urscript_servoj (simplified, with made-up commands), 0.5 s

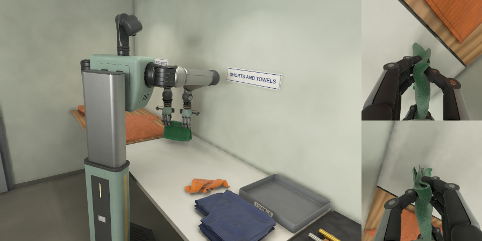R joints 88 33 -108 89 -68 -8 -36, 582 -194 154, 12 -2 -99, -99 -3 -12, 8, tips 0 -10 144, 23 9 145, 0 15 147, -23 9 146. L joints 92 -2 -117 74 -63 2 -11, 569 -37 155, 13 1 -99, 99 2 13, 9, tips 0 12 143, 23 -9 145, 0 -14 147, -23 -10 145. Torso joints 864. Base. Camera -1009 -755 722, 89 35 -30, 37 -93 5
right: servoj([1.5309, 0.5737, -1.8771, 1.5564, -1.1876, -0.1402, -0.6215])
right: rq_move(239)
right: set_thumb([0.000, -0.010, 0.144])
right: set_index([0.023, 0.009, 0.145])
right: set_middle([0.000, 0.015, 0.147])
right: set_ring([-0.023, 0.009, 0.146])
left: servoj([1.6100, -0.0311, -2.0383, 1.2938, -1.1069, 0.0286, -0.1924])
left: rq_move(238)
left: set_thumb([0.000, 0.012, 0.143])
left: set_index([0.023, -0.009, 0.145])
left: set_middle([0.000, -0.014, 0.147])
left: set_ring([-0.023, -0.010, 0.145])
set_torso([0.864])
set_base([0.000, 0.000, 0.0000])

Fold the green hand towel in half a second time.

right: servoj([1.5048, 0.6789, -1.9152, 1.7869, -1.0345, -0.4457, -0.5579])
right: rq_move(255)
right: set_thumb([0.000, 0.001, 0.139])
right: set_index([0.023, 0.006, 0.144])
right: set_middle([0.000, 0.005, 0.144])
right: set_ring([-0.023, 0.005, 0.144])
left: servoj([1.6254, -0.0192, -2.0918, 1.5119, -1.0538, -0.2799, -0.0079])
left: rq_move(255)
left: set_thumb([0.000, 0.002, 0.139])
left: set_index([0.023, -0.006, 0.144])
left: set_middle([0.000, -0.006, 0.144])
left: set_ring([-0.023, -0.006, 0.144])
set_base([0.000, 0.000, 0.0003])
